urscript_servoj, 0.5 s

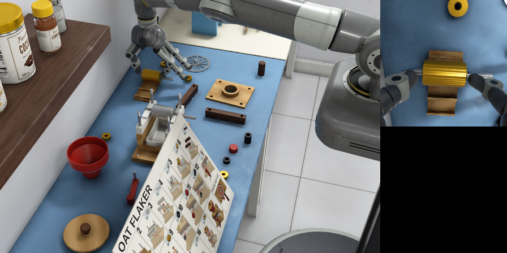R joints -5 80 -48 53 32 77 115, 758 -191 54, -1 0 -100, -99 -12 1, 70, tips 0 -49 176, 30 124 158, 0 45 178, -30 124 157. Torso joints 907. Base. Camera 89 1090 1098, 28 -68 -67, -93 -38 -1
servoj([-0.0826, 1.3946, -0.8451, 0.9272, 0.5544, 1.3519, 2.0111])
rq_move(138)
set_thumb([0.000, -0.049, 0.176])
set_index([0.030, 0.124, 0.158])
set_middle([0.000, 0.045, 0.178])
set_ring([-0.030, 0.124, 0.157])
set_torso([0.907])
set_base([0.000, 0.000, 0.0000])

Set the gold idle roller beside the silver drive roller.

servoj([-0.0819, 1.3960, -0.8452, 0.9247, 0.5540, 1.3528, 2.0119])
rq_move(158)
set_thumb([0.000, -0.040, 0.176])
set_index([0.030, 0.125, 0.157])
set_middle([0.000, 0.043, 0.178])
